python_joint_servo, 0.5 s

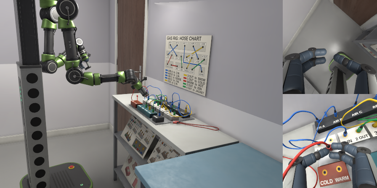R joints 17 -2 96 55 -60 66, 605 -284 940, 66 -10 -74, -32 -93 -17, 0, tips 0 -10 129, 12 11 131, -12 4 128. L joints 26 -14 140 27 -110 100, 359 341 1058, 11 33 -94, 48 -84 -24, 16, tips 0 17 130, 12 -16 131, -12 -16 130. Torso joints 743. Base. Camera -283 -1559 1334, 54 81 -24, 84 -54 3
right.servo_j([0.295, -0.036, 1.678, 0.958, -1.050, 1.152])
right.gripper.move(0.000)
right.move_thumb(0.000, -0.010, 0.129)
right.move_index(0.012, 0.011, 0.131)
right.move_middle(-0.012, 0.004, 0.128)
left.servo_j([0.452, -0.246, 2.452, 0.475, -1.912, 1.748])
left.gripper.move(0.016)
left.move_thumb(0.000, 0.017, 0.130)
left.move_index(0.012, -0.016, 0.131)
left.move_middle(-0.012, -0.016, 0.130)
torso.move(0.743)
base.move(0.000, 0.000, 0.000)

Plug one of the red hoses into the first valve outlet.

right.servo_j([0.296, -0.029, 1.651, 0.967, -1.040, 1.145])
right.move_thumb(0.000, -0.005, 0.127)
right.move_index(0.012, 0.004, 0.128)
right.move_middle(-0.012, 0.004, 0.129)
left.move_thumb(0.000, 0.018, 0.130)
left.move_middle(-0.012, -0.015, 0.131)
